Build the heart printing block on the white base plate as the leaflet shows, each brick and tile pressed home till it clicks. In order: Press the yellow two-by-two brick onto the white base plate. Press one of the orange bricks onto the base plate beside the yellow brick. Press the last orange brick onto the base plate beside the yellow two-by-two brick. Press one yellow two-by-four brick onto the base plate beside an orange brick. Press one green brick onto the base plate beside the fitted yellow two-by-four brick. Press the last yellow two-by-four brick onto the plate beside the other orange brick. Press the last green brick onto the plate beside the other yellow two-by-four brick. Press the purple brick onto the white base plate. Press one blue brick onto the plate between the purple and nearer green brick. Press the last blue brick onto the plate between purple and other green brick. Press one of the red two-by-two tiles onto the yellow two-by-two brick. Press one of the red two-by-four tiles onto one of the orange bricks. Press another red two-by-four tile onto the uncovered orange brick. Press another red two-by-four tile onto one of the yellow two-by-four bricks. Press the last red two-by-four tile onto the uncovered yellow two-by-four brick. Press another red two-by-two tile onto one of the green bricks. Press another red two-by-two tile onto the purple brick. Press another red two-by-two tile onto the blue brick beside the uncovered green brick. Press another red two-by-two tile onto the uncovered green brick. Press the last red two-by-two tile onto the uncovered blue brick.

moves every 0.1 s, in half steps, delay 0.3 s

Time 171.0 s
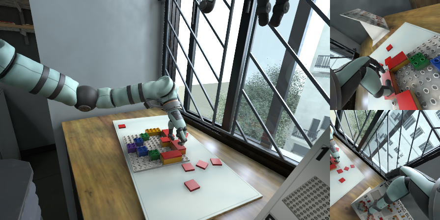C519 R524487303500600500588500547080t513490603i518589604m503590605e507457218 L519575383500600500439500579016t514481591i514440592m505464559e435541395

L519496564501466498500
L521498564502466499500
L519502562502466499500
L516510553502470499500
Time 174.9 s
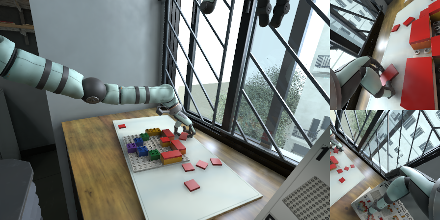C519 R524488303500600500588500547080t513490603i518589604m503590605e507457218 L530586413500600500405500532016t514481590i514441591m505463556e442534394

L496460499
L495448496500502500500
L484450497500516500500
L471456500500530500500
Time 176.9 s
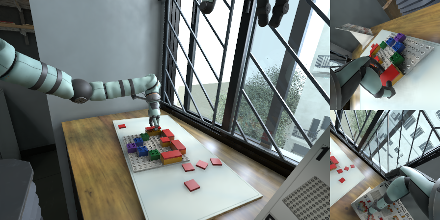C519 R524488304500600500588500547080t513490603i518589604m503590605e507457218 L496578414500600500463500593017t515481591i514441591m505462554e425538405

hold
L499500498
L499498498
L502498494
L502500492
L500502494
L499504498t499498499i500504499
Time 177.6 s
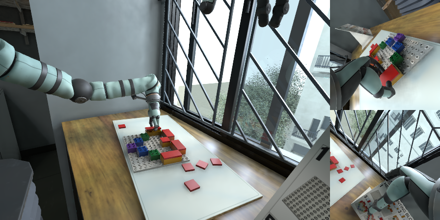C519 R524488304500600500588500547080t513490603i518589604m503590605e507457219 L496578414500600500464500593017t514481591i514441591m505462553e425538405

Lt500499500i500501500
L499498498t500501500i500499500
L499496496t500502500i500499500
L499494496t500503500i500498500
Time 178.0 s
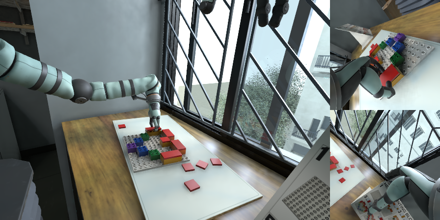C519 R524488304500600500588500547080t513490603i518589604m503590605e507457219 L497579413500600500464500593017t514481590i514441591m505462553e425538404

L499488496t500503500i500497500
L499482498t499500500i500503500m500501509
L498484501i500505500
L497488503t499500500
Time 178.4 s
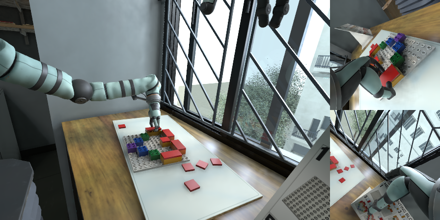C519 R524488304500600500588500547080t513490603i518589604m503590605e507457219 L497579413500600500464500593019t514483590i514440591m505462553e425538405

Li500505500
L498498499t500497500i500501500
Lt501498500i500502500
L498498499t501495500i500502500
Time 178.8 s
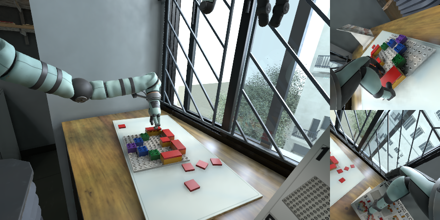C519 R524488303500600500588500547080t513490603i518589604m503590605e507457218 L497576413500600500464500593018t513483590i514443591m505463562e425537405

L498498499t501495500
Lt501495500
L499500498t501496500
L497502497t500501500i500501500
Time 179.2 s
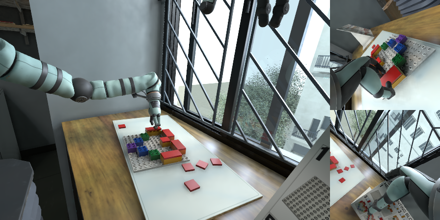C519 R524488304500600500588500547080t513490603i518589604m503590605e507457218 L497576413500600500464500593014t514481590i515446592m505463562e425537405

L496506499t500499499i501503499m500500499
L498510499t500499500i500501500m500501500
L499514498t500498499i500502499m500500499
L498518499t500496499i500502500m500500497
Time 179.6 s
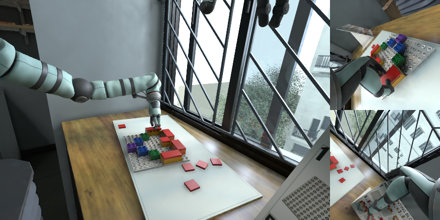C519 R524488304500600500588500547080t513490603i518589604m503590605e507457218 L497577413500600500464500593009t514477591i515447592m505463562e425537405

L498522499i500502500m500500497
L498526501m500500497
L497522503m500500497
L495522503
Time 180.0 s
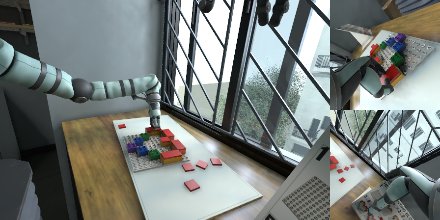C519 R524487303500600500588500547080t513490603i518589604m503590605e507457219 L497578413501600500464500593005t514474588i515449589m505463561e426537404

hold
Lm500500497
hold
hold
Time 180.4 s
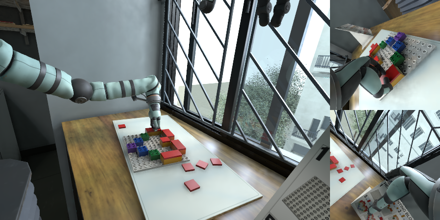C519 R524488303500600500588500547080t513490603i518589604m503590605e508457219 L497579413501600500464501593002t514472587i516451587m505463557e426538404

L495502503i499499503m500499499
L493486504501498502500t500501502m500499500
L485478508500484500500t501501502i500498503m500500501
L474474509501470498500i500498501m500500502
L466480509501464498500t500504502i499495501m500500503
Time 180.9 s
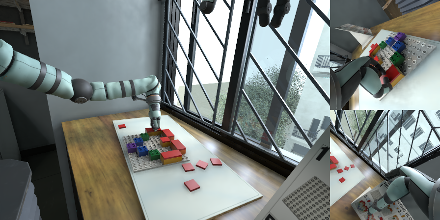C519 R524488303500600500588500547080t513490603i518589604m503590605e508457219 L497579413500600500464500593002t514471588i516451588m505463554e426538404

L466488511500464500500t499510502i498489501m500500505
L467494513500464500500t498514501i498486501m500501506
L466498515498464499500i499489500m500500505
L466498515498464499500t499507499m500500503
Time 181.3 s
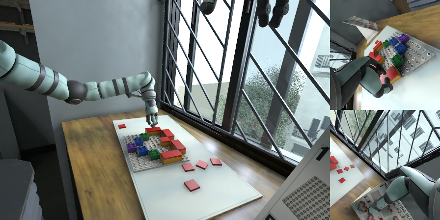C519 R524487304500600500588500547080t513490603i518589604m503590605e507457218 L493575415501600501446500584005t515473590i515448591m505463556e416540408

L465498513500464500500
L465498513500466500500
L467498513500466500500e456514493
L466498515500464500500
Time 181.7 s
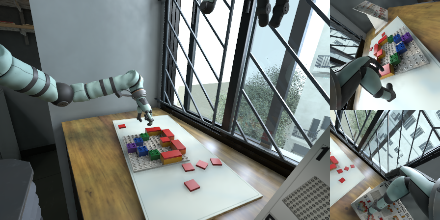C519 R524488304500600500588500547080t513490603i518589604m503590605e507457219 L484575419500600501423500564026t513487591i513434592m505463562e400544409

L465498513500464500500
L465498513500464500500
L467498513500464500500
L467498513500464500500
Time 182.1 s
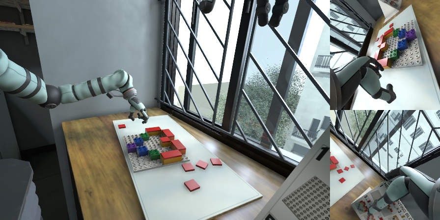C519 R524487304500600500588500547080t513490603i518589604m503590605e507457218 L478575422500600501410500543027t513488590i513433592m505463562e391546409

L467496513500464500500
L467498513500464500500e466508488
L467500513500464500500e469510485
L467500513500464500500e470508487
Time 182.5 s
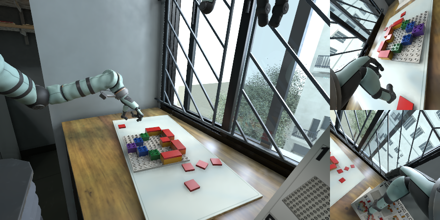C519 R524488304500600500588500547080t513490603i518589604m503590605e507457219 L470575426500600501401500513027t513488590i513433592m505463562e378547407

L467504513500464500500e473508486
L469510512500464500500e476512483
L474516509502466501500e483514480
L484520504502476501500e492516483
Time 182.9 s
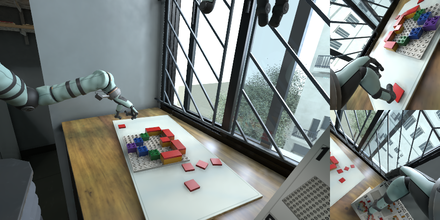C519 R524488304500600500588500547080t513490603i518589604m503590605e507457219 L463575429500600500401500488027t513488590i513433592m505463562e373548405

L494520500500488500500e501514488
L499514498e504510493
hold
hold
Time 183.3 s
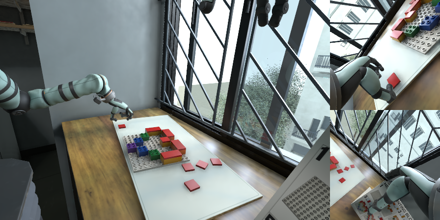C519 R524487304500600500588500547080t513490603i518589604m503590605e507457219 L458579431500600501406500465027t513488590i513433592m505463562e368551401

hold
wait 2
L500498500
hold
hold
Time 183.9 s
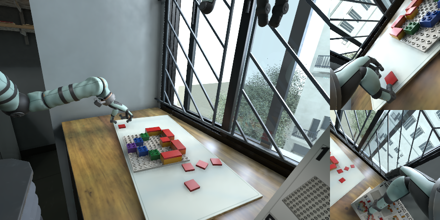C519 R524488304500600500588500547080t513490603i518589604m503590605e507457219 L458581431500600500407500463027t513488590i513433592m505463562e368552400

hold
L502508501500498500500
L501520502500496500500t500498500i500503500
L499522502t500496500i500505500
L500518500t501496500
